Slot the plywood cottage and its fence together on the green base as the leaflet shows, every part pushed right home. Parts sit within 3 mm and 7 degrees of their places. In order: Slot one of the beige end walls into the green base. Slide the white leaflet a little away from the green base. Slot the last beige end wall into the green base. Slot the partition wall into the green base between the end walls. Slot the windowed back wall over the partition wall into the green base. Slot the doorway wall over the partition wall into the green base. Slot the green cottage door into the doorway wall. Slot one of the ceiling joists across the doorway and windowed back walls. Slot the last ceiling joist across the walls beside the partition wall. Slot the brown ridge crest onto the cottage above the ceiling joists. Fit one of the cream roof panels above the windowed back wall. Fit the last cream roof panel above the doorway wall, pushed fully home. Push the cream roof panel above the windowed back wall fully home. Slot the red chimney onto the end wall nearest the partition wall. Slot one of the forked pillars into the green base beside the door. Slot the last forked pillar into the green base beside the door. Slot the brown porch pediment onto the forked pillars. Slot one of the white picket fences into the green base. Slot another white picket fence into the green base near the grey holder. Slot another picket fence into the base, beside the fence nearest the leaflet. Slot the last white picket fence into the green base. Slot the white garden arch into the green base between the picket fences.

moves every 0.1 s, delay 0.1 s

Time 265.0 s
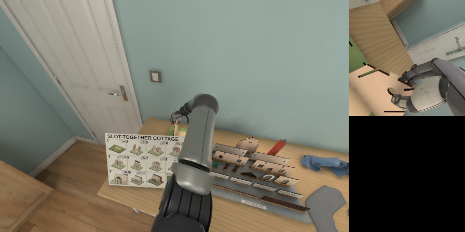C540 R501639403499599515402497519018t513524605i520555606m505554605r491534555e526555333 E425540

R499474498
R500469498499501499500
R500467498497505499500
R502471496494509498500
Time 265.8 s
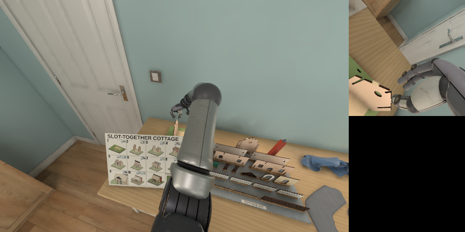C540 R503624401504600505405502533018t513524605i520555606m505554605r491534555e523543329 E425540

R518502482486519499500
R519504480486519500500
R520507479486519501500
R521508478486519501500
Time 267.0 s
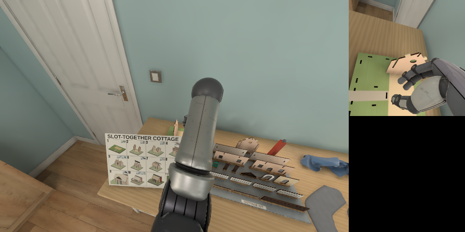C540 R521630382490593463437523574018t513524605i520555606m505554605r491534555e523538327 E425540

hold
hold
B504506500
B513517500
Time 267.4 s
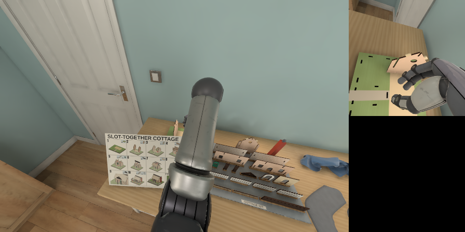C540 R521630381490592463437523574018t513524605i520555606m505554605r491534555e523538327 E425540

R497498498 B522530500
B528537500
B528537501
B522530501
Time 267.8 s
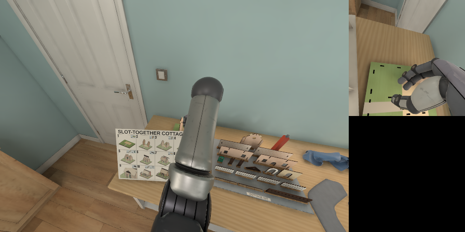C540 R520629381491593463437523574018t513524605i520555606m505554605r491534555e525538328 E425540

B512517500
hold
hold
hold
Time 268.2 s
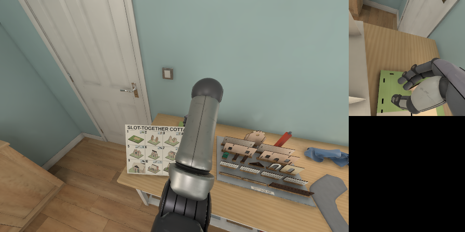C540 R521630382491593463437523574018t513524605i520555606m505554605r491534555e524539327 E425540

hold
hold
hold
hold
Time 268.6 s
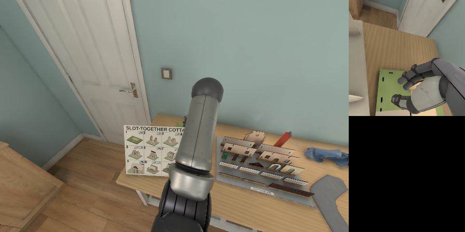C540 R521629381491593463437523574018t513524605i520555606m505554605r491534555e523538327 E425540

hold
R503501495498503501500
R507503489496507502500
R513505483493511503500
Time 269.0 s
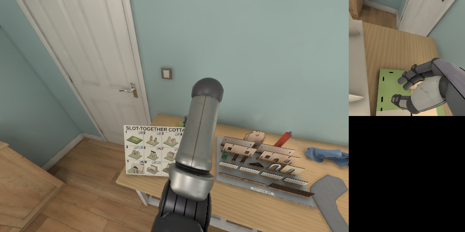C540 R521630381489592462438523575018t513524605i520555606m505554605r491534555e523538327 E425540

R517508479491514504500
R519510476489516506500
R520511474489517507500
R521511472489518507500e510507500
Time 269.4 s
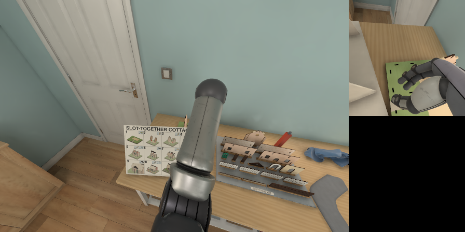C540 R527633374477587455450529581018t513524605i520555606m505554605r491534555e526539326 E425540

R521511471490518508500e509508501
R521511471490518508500e510509501
R520511471491518509500
R519512470491518509500
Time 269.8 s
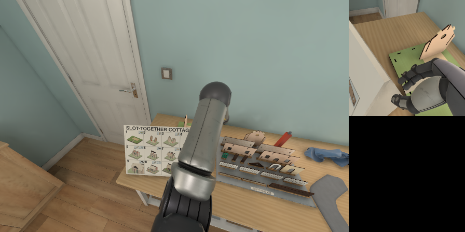C540 R534637364459578452465535587018t513524605i520555606m505554605r491534555e530541326 E425540

R519512469491518510500
R518512469492518510500
R516512469492518511500
R514512469493518511500e512517501
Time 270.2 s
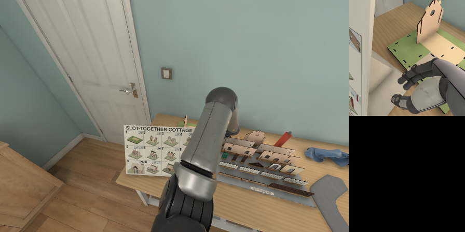C540 R540641354440567456479541589018t513524605i520555606m505554605r491534555e535545326 E425540

R512513469494518511500e512520502
R510513470495518511500
R506513470495517512500
R501514472496517512500
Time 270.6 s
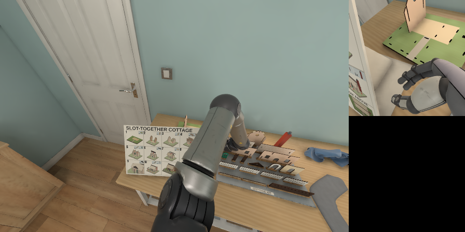C540 R544645344423555466493545589018t513524605i520555606m505554605r491534555e539551326 E425540

R496514475496517512500
R491512481497514510500
R488509487498510507500
R490505493499506504500
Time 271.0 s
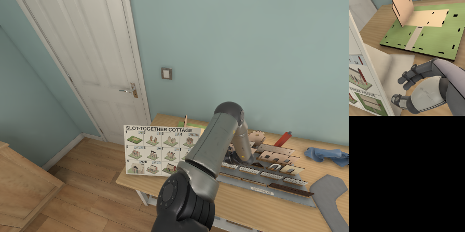C540 R542649337411542480503549587018t513524605i520555606m505554605r491534555e544557325 E425540

hold
hold
R499500499
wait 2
R494501498t500498500i499502500m500503500e496501503
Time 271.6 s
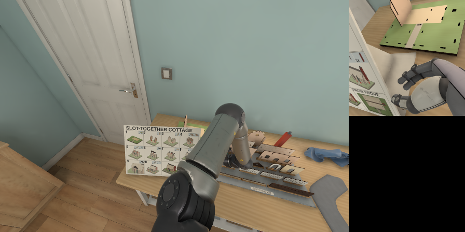C540 R541650336410539483505549587018t513524605i520555606m505554605r491534555e545559325 E425540

R489502497501500500500
R484505495m500502500
R482506495
R481506495
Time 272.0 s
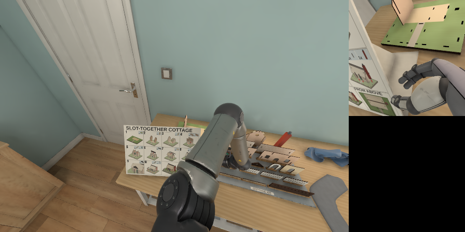C540 R538651335410539483505549587022t513522605i520556606m505557605r491534555e544559325 E425540

R483506496t500505500i500495500m500496500
R486505497t500506500i500494500
R489504498i500494499m500496500
Rt500505500i500493499m500496500
